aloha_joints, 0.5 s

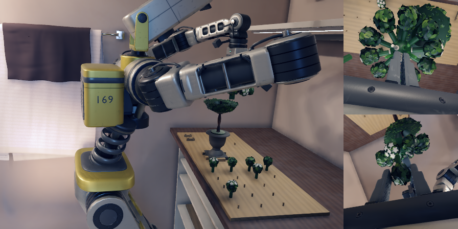R joints 120 51 -107 109 -28 41 141, 423 -35 1148, 7 88 -47, -97 17 18, 35. L joints 114 24 -87 89 -68 103 -126, 427 74 1122, 0 0 -100, 24 97 0, 4. Torso joints 387. Base. Camera -163 -886 1255, 33 91 -25, 94 -33 6
[1.995, 0.421, -1.513, 1.548, -1.181, 1.799, -2.204, 0.03, 2.089, 0.893, -1.862, 1.895, -0.480, 0.720, 2.458, 0.32, 0.387, 0.000, 0.000, 0.000]

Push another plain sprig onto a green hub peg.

[1.997, 0.421, -1.511, 1.546, -1.179, 1.802, -2.205, 0.00, 2.132, 0.789, -1.858, 1.864, -0.471, 0.655, 2.545, 0.30, 0.386, 0.000, 0.000, 0.000]
